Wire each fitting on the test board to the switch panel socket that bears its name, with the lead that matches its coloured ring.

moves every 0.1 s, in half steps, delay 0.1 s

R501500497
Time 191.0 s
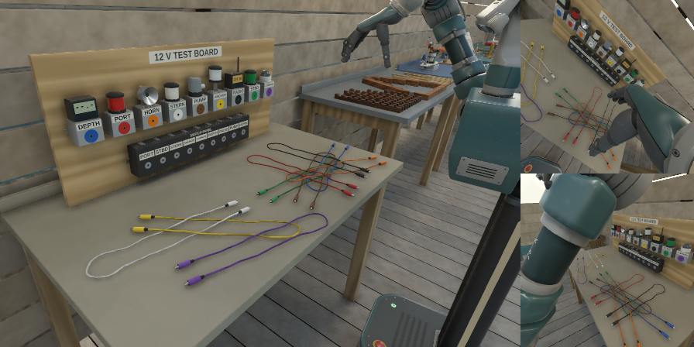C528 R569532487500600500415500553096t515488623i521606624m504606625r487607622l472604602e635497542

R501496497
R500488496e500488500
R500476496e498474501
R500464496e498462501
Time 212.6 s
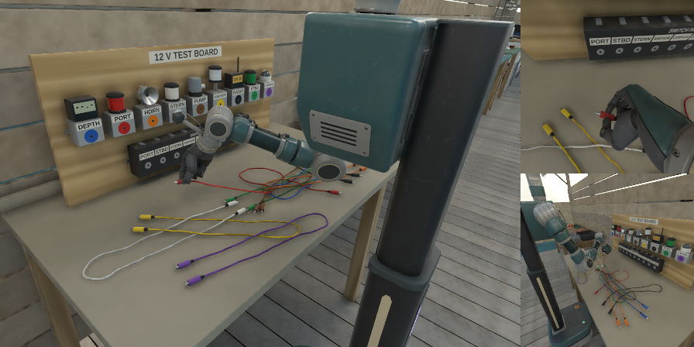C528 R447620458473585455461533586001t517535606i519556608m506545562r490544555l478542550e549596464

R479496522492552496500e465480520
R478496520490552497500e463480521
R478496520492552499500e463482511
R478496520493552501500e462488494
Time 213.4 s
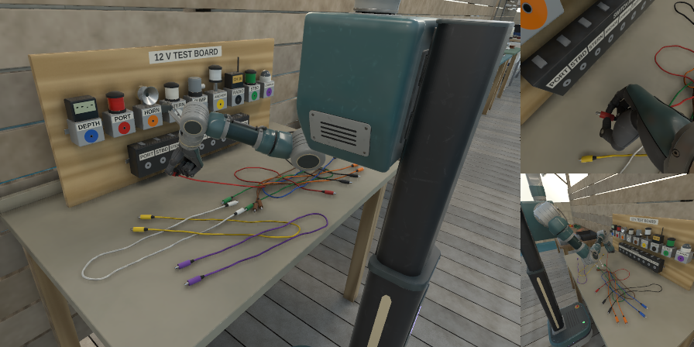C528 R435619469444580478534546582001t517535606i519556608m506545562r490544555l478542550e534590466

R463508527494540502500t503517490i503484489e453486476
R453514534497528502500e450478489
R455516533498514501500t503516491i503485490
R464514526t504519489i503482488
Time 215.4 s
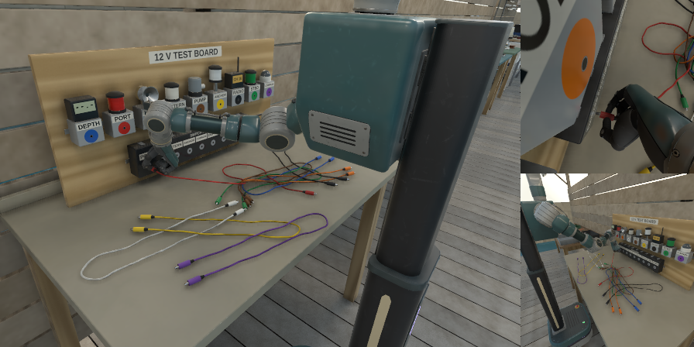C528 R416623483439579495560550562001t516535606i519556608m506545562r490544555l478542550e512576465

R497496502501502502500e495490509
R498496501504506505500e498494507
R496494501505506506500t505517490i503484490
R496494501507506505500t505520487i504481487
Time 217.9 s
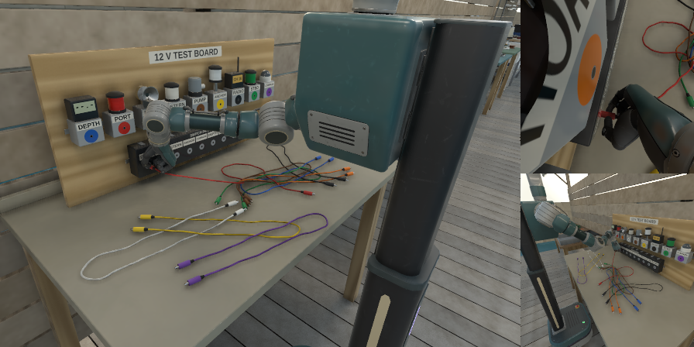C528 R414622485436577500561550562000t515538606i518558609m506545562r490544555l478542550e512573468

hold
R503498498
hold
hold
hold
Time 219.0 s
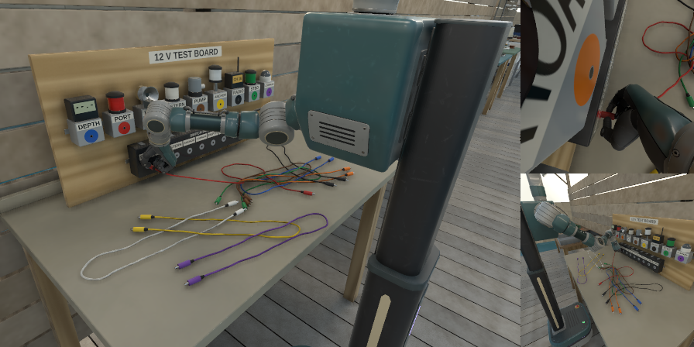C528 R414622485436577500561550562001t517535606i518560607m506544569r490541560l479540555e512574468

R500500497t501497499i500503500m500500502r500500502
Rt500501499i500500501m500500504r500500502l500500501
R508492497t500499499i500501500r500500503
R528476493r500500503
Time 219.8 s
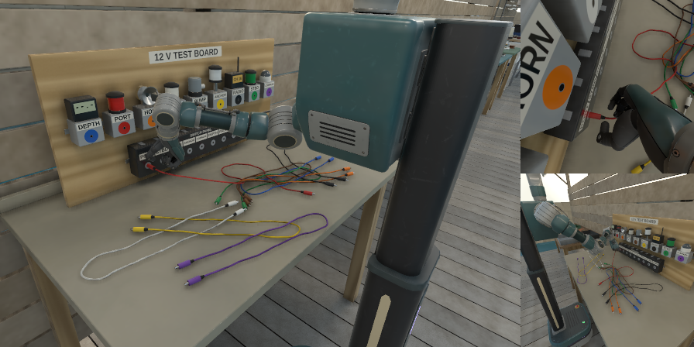C528 R423614481436577500560549563014t518526606i517567607m506544574r490541566l478539559e519578472

R538474465511454494500
R534482468512448493500
R535482470512446493500
R536484471512448496500e541490542
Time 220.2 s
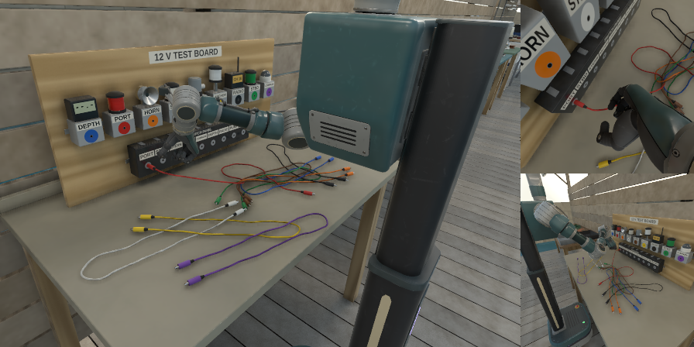C528 R434608473442580486540543581014t518526606i517568607m506544574r490541566l478539559e529580478

R539488475510448497500
R542494482512448498500
R544500488513448500500
R545510495513448500500
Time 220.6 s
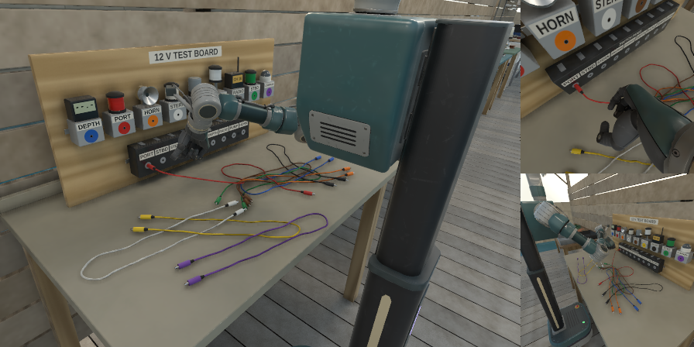C528 R442606468452583473507535594014t518526606i517568607m506544574r490541566l478539559e538578487

R541516503513448500500e566478542
R539522510512448503500e568474541
R537522514512450506500e570472537
R537526514512450506500
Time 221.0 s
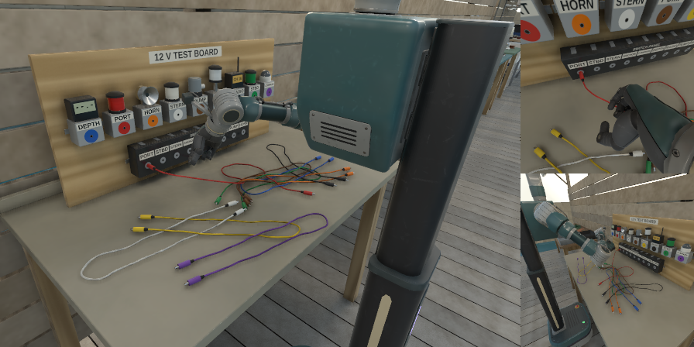C528 R451609468462586465475527593014t518526606i517568607m506544574r490541566l478539559e552574496

R534526514512448506500
R532528515511448507500
R534530517509450508500
R534532514509448508500
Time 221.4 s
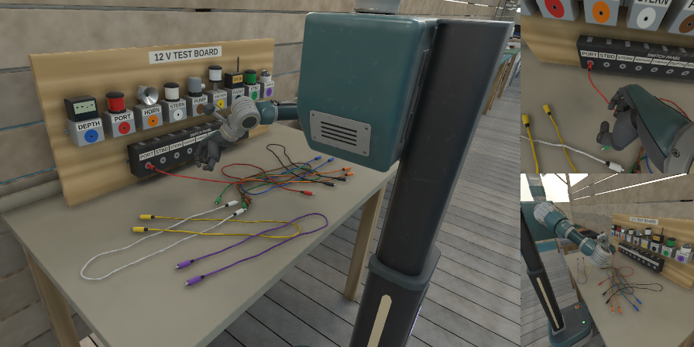C528 R459615472473588460441518579014t518526606i517568607m506544574r490541566l478539559e566568501

R533532512510448510500
R531530514509448511500
R530530512506450511500e517456522
R527528512504454512500e505456522
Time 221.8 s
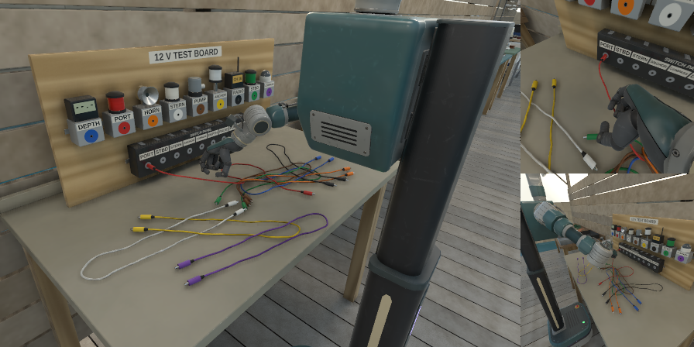C528 R467623475485589457413508548014t518526606i517568607m506544574r490541566l478539559e575561505

R522524511503460510500
R516518508503470508500
R510512503504480505500
R506506498501490502500
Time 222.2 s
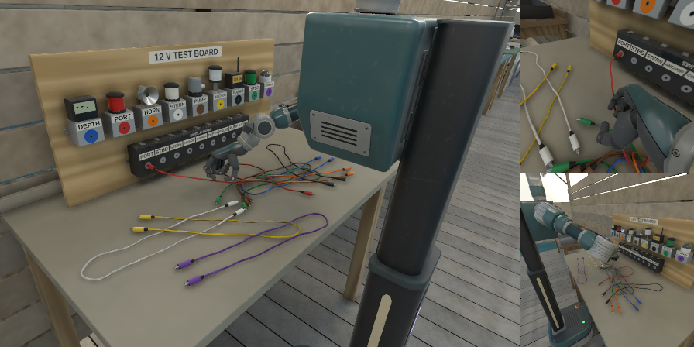C528 R472628479491589455402501522014t518526606i517568607m506544574r490541566l478539559e575554509

R503500498
hold
hold
R499504483
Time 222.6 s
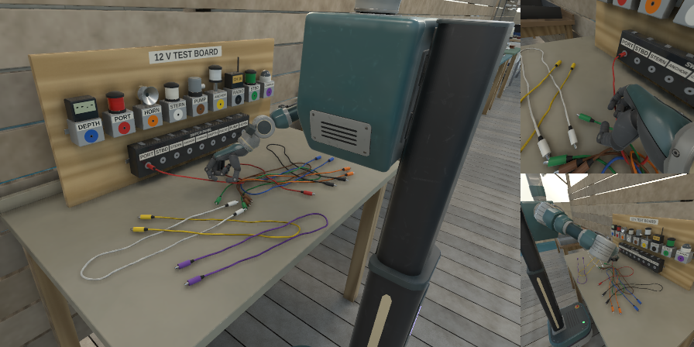C528 R473629479492589455401500517014t518526606i517568607m506544574r490541566l478539559e575553509

R498510471
R496516460
R496520457
R498526458
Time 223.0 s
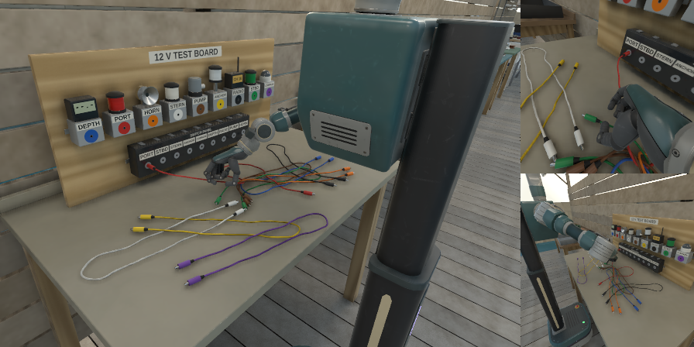C528 R473631474492589455401500517014t518526606i517568607m506544574r490541566l478539559e574556508

R497530467
R498532478
R501530492503500500500
R502522496
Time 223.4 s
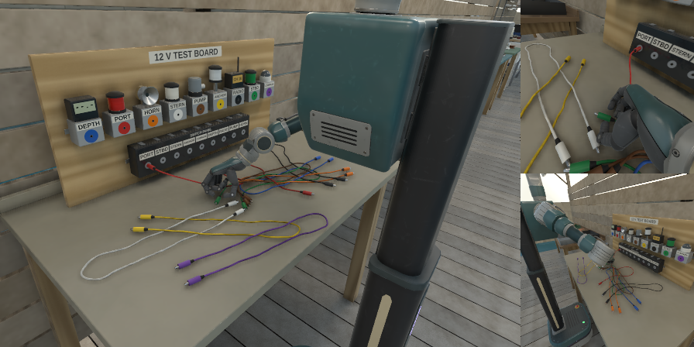C528 R472636468492589455401500517014t518526606i517568607m506544574r490541566l478539559e572561506

R500516497l501500500
hold
R502504496
Rl500499500
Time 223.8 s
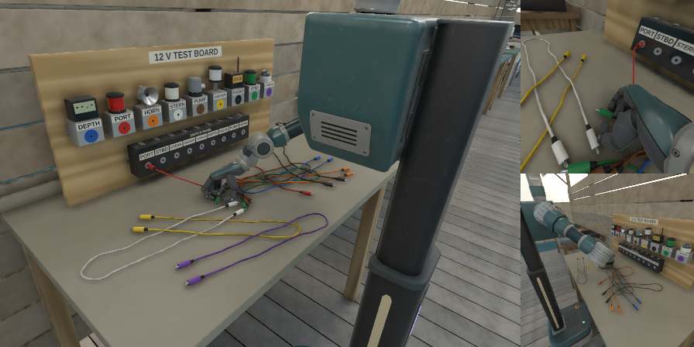C528 R472640468492590456401500517014t518526606i517568607m506544574r490541567l479539560e571563505

Rt499505500i500495500
hold
Ri500495500
Ri501495500
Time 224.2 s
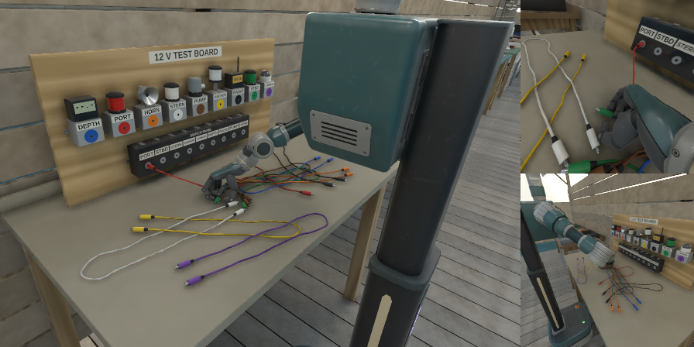C528 R472640468492590456401500517009t518529606i518564608m506544574r490541567l479539560e571563505

Ri501495500
Rt500502501i501495500
Rt500503501i500495500
Rt500504500i500495500
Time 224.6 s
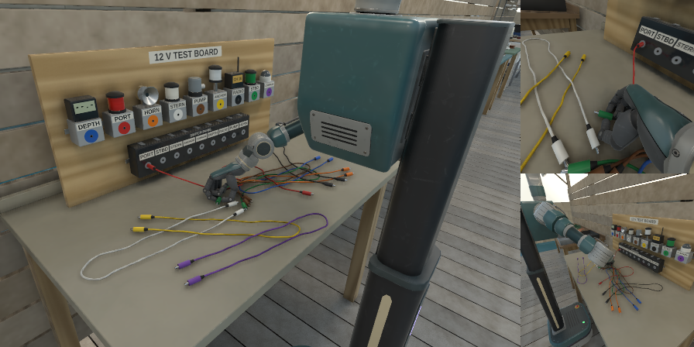C528 R472640468492590457401500517005t518531606i519559608m506544574r490541567l479539560e571563505

Rt499500500i500499500l500500499
Rt500505498i501495497m500500499r500500498
Rt501509496i502491495m500500497r500500497l500500497
Rt501512495i502489494r500500497l501500497
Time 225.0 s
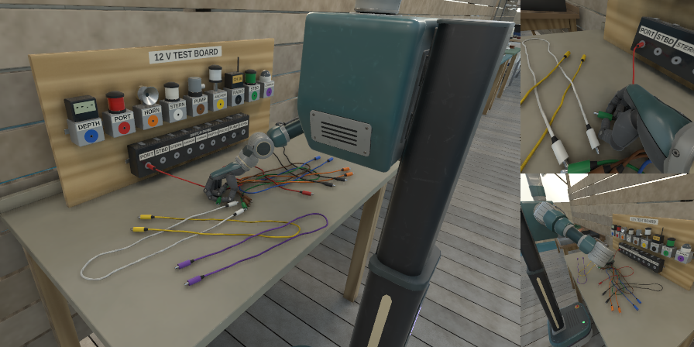C528 R472640468492590457401499517003t518532606i519557608m506544574r490541567l479539560e571563505

Rm500500497r500500497
Rm500500497r500500497l501501497
Rm500500497r500500497
Rm500500497r500500497l500500498
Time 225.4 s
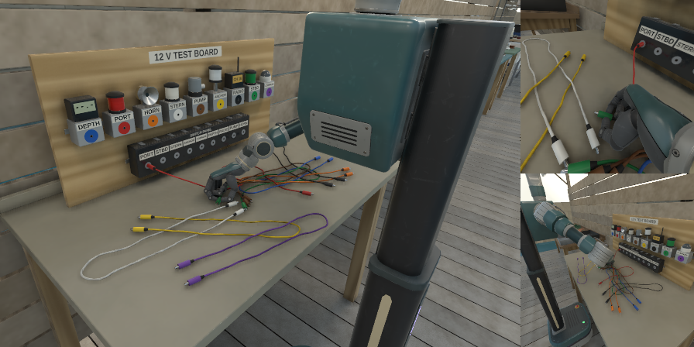C528 R472641468492590457401500517001t518534606i519556607m506544570r490541562l479539557e571563505

Ri502489494m500500497r500500497l500500498
hold
Rm500500497r500501497l500501498
hold
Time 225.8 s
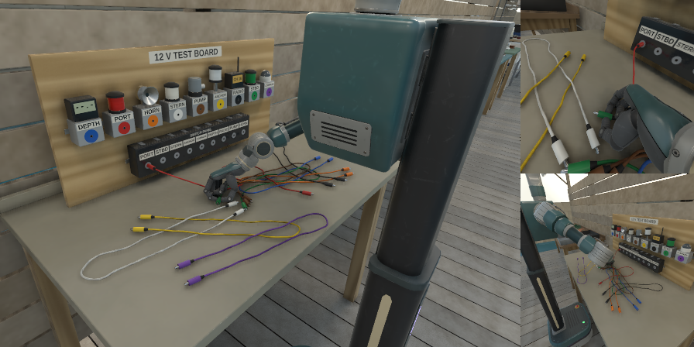C528 R472640468492590456401500517001t518534606i520556608m506544566r490541559l479540554e571563505

hold
R503498498t502519489i502482488m500501499r499501499l500501499
R503488498499502498500t503528480i504474479m500501500
R500466497499506498500t504531477i505472476m500501500r500501499
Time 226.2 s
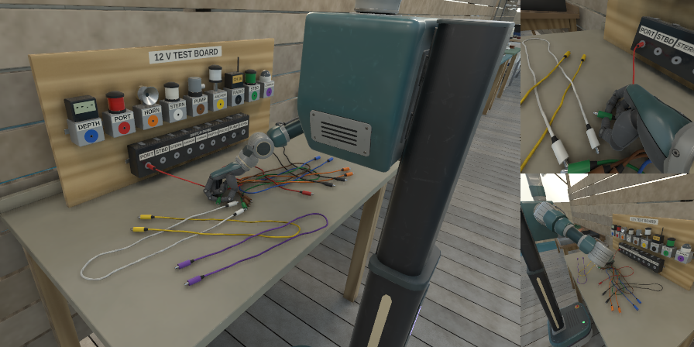C528 R472640468492590456401500517001t518534606i520556608m506544564r490542557l479541553e571563505

R500448497499510498500t505531476i507472475m500500499l500500499
R498448497498526494500t505529478i507473477r500501499
R494454499497542490500t504525481i506475480m500501498r500501498l500500498
R488462504494552487500t502522485i505478484m500501498l500501498
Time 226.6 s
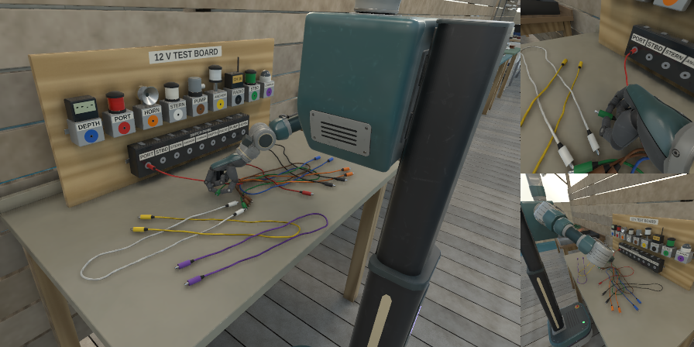C528 R472633468491589456403501522000t518536606i519556608m506545563r490542556l478542552e575562505

R482468506493554488500t502520487i505480486e495526484
R478474507493554488500t502523484i505477483e482526484
R475476510493554491500t503525481i506475480m500500501l500499501e474528483
R472482510490554490500t504528478i507473477r500500501
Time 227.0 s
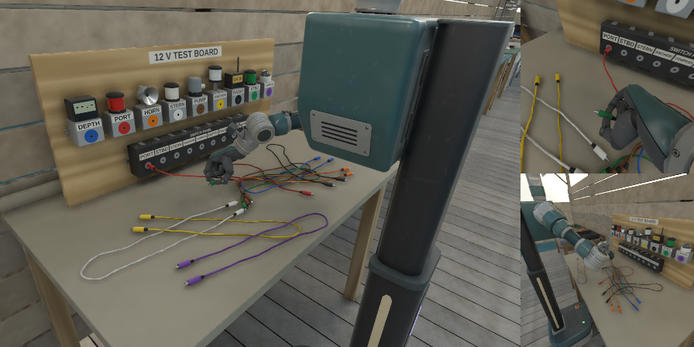C528 R468625470482589458421512560000t518536606i518556608m506546561r490543555l478543550e575568501

R470486511490552490500t505530475i508471474
R470490511490552490500t505530476l501500500
R469492509489552493500
R469492509488554494500
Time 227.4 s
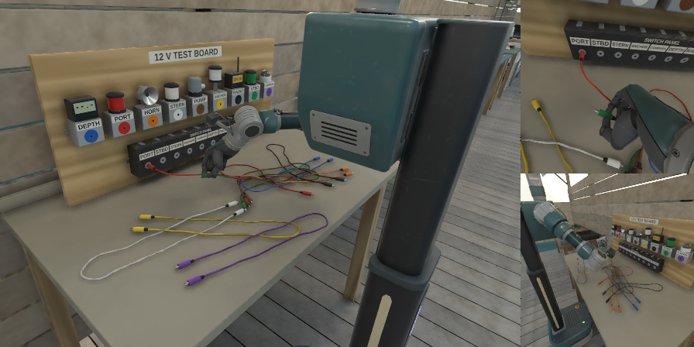C528 R462622473472588461451522584000t518536606i518557608m506546562r490543556l478542551e567575496

R469492512486554496500
R469492512486552496500e449518477
R470492511488552497500e449514477
R469494512487552500500e449514471
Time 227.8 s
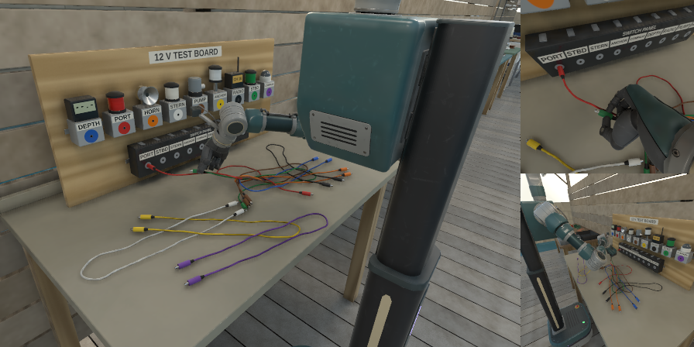C528 R454620476460585465487532594000t518537606i518557608m506546562r490543556l478542550e557580490

R469496512487552500500e450516469
R470498511486552501500t504528477i507471475e450514469
R470498511487554503500
R470500514488554504500
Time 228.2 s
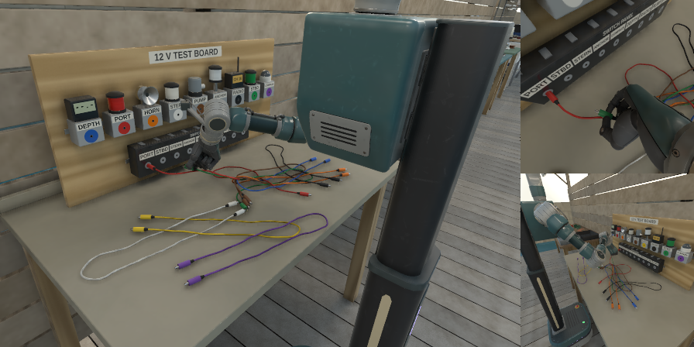C528 R447619479449582475522541588000t518537606i518557608m506546562r490543556l478542550e546584484

R468502515488550504500t503525481i506473480
R459508522491540505500t503522485i505476484m500500499r499501499l500501499
R451512531495528504500t502518488i504480487r499501498
R452514533498514501500t502515490i504482489r500500499e454480493
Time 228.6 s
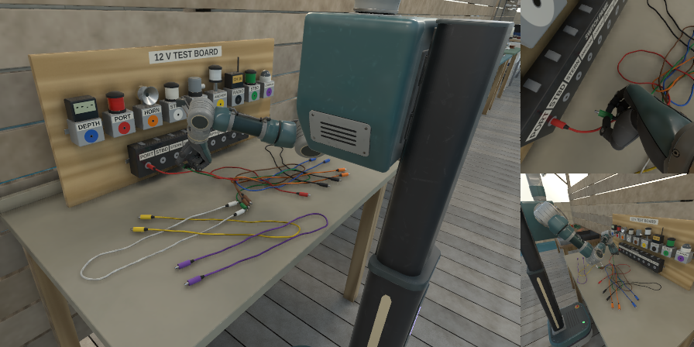C528 R441619483440579486548549573000t517536606i519557609m506546562r490543556l478542550e536585476

R463514527t503519488i504480487l500499501e466480502
R480508513t504522485i505477484m500500501r500500501
R493502501
Rt503519489i504481488l501500500
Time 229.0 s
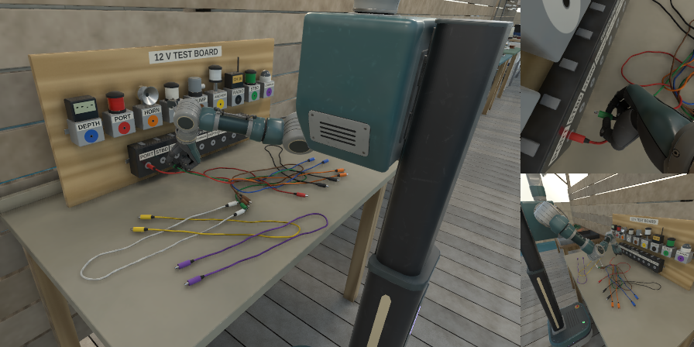C528 R431623490438578491554550568001t517535607i519556609m506546561r490543555l478542550e529582475

Rt502517490i503483489
hold
R494500502500504500500t503517490
R488502504499508498500
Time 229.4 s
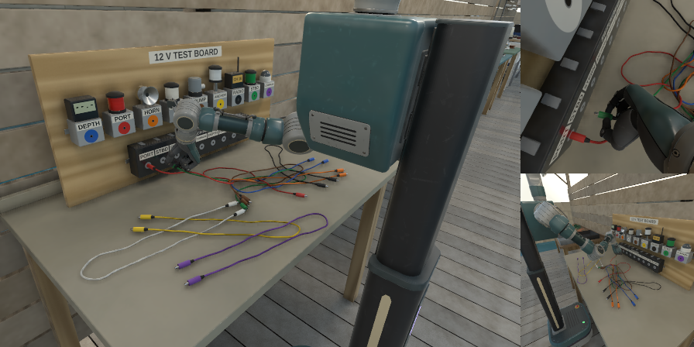C528 R431623490438578491554550568001t516535607i519556609m506546562r490544555l478542550e529582475

R483502508499510498500
R483500508499508498500
R485498507499506498500
R489498506499506498500
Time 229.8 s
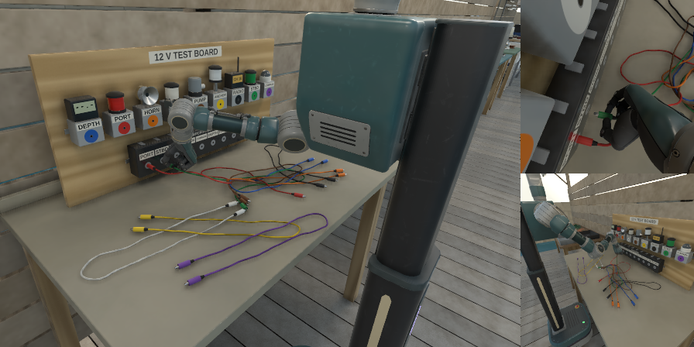C528 R429623491438579494557550564001t516535607i519556609m506546562r490544555l478542550e525580474

R491498505
R492498503
R494498502
R497498502
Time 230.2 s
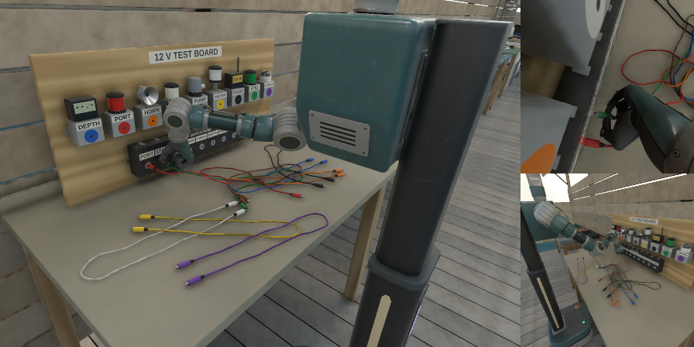C528 R426623493439579495560550562001t516535607i519556609m506546562r490544555l478542550e522579473

R498496501504502502500t504519488i503482488
R497496502505506503500t505522485i504479485
R497494502505508503500t506525483i505477483
R498494501504506505500t506527480i506475480
